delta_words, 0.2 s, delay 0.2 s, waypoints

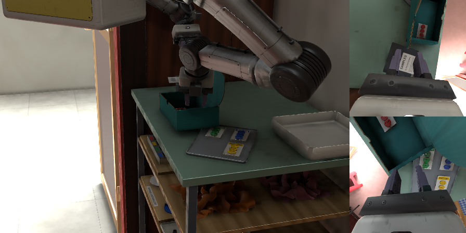R 67 442 1245, 2 91 42, 99 2 -10, 37. L 59 384 1576, 18 76 -63, -97 1 -26, 31. Base. Camera 563, 0 37 93, 100 -1 0

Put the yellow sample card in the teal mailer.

R right 67 down 25 near 95 tipnear 1 cw 6 L right 1 tipaway 0 B500500500
